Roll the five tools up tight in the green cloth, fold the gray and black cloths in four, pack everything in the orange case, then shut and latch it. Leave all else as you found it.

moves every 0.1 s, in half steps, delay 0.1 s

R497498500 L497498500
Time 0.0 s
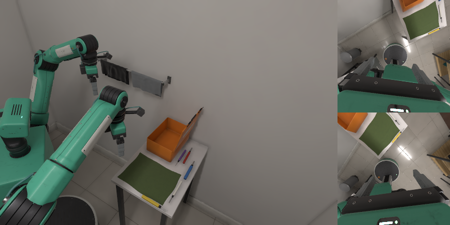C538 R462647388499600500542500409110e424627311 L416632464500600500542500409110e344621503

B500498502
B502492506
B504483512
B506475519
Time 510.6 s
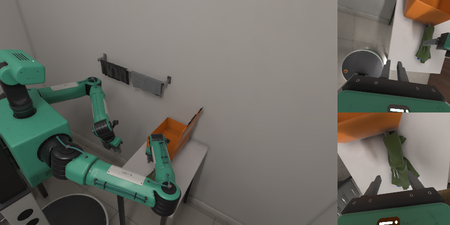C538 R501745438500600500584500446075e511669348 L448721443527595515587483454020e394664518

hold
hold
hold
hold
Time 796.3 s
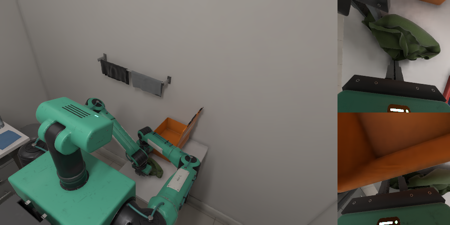C538 R483763468500600500579500439019e541689397 L486761435511597521588500453002e409670470

hold
hold
R500502497500500500497
hold
hold
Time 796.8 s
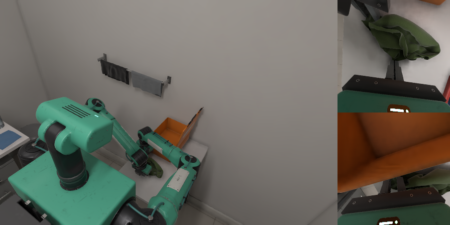C538 R483763468500600500579500439016e540689397 L486761435511597521588500453002e409670470

hold
R500502497500500500497
R500504497500500500497
hold
R500502497
R500502497501500501497
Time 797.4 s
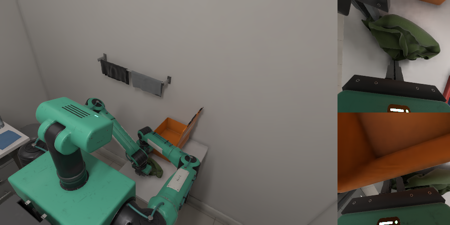C538 R483763468500600500579499439013e540689397 L486761435511597521588500453002e409670470

R500502497501500501497
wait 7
R500504497
hold
hold
R500502497
hold
hold
hold
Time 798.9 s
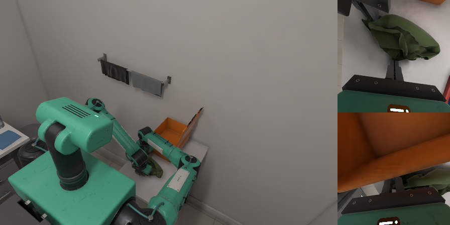C538 R483763468500600500579500439010e541689397 L486761435511597521588500453002e409670470

hold
hold
hold
hold
R500504497
hold
hold
R500502497
hold
hold
hold
hold
hold
R500504497
hold
hold
R500502497
hold
hold
hold
hold
hold
R500504497
hold
hold
R500502497
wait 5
R500504497
hold
hold
R500502497500500500497
hold
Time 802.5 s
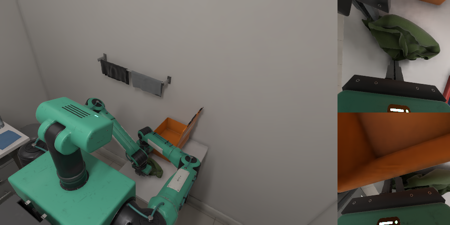C538 R483763468500600500579500439010e541689397 L486761435511597521588500453002e409670470

R499502499500500500497
hold
R500504497
hold
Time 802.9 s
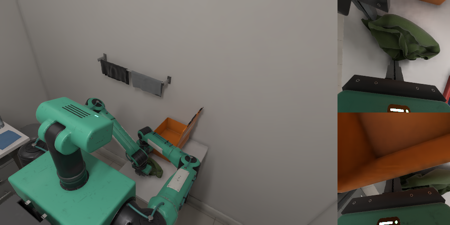C538 R483763468500600500579500439002e540689397 L486761435511597521588500453002e409670470

R500502497
R500502497500500500504
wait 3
R500504497
hold
hold
R499492499500492500500 L493490493
R500482500500486500500 L484480488
R497474500501484499500 L481476485
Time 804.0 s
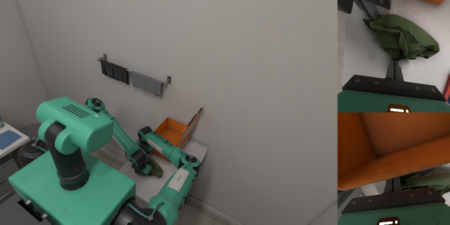C538 R483762468500600500581500442002e540689397 L485759434512597521588500453002e409670470

R497472500501482499500 L481476485
R497474500500482500500 L481476485
R499474501500484500500 L481478485
R499474501500484500500 L481478485
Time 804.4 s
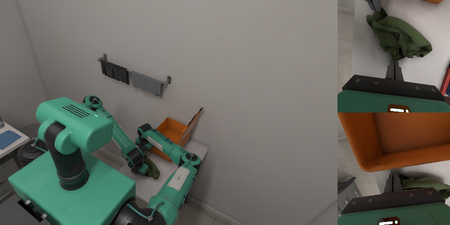C538 R483757469500600500588500453002e541686398 L481754431512597521588500453002e406667471

R497474500500484500500 L483478486
R499484499500490500500 L490486490
hold
hold
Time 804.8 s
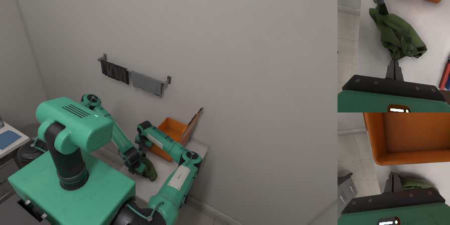C538 R482753469500600500592500461002e541683399 L478751429512597521588500453002e405665472

hold
hold
hold
L498498496
L496498493
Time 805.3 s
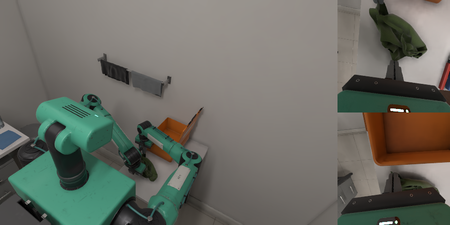C538 R482753469500600500592500461002e541684399 L478751429512597521588500453002e405665472

L493498490
L490498490
L490498490
L491498492
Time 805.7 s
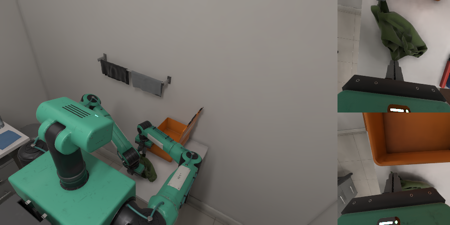C538 R482753469500600500592500461002e541684399 L476751428512597521588500453002e404665472

L493498490
L493498490
L491498492
L491500492
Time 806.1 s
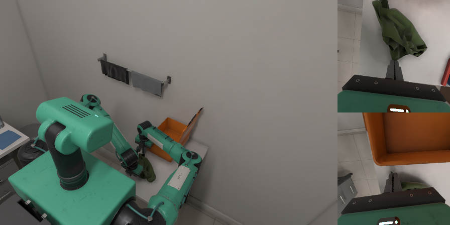C538 R482753469500600500592500461002e541684399 L474751426512597521588500453002e404665472

L491500489
L491498489
L490498490
L490498490
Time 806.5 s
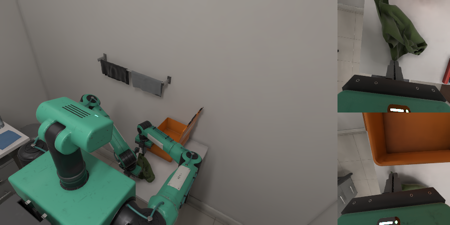C538 R482753469500600500592500461002e541684399 L473751425512597521588500453002e403666472

L491498489
L491498489
L491498489
L491498489
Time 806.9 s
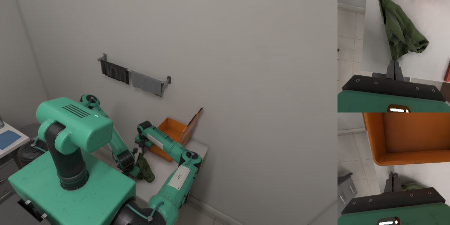C538 R482753469500600500592500461002e541684399 L471751423512597522588500453002e402666472

L491498489
R500498497 L503498500
hold
L503498497
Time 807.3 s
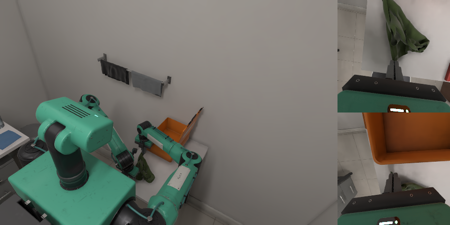C538 R482753469500600500592500461002e541684399 L470750423512597522588500453002e402666472

R503498500500500500500
hold
hold
hold
R492502503501504501500 L486504503
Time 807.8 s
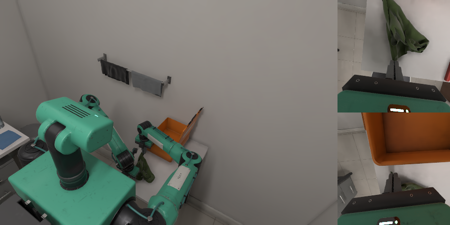C538 R482753469500600499592500461002e541684399 L470750423512597522588500453002e402666472

R485504505503506500500 L471508511
R480506506501506499500 L462508514499498501500
R480506506501508499500 L461506515
R482508505500508500500 L462508516
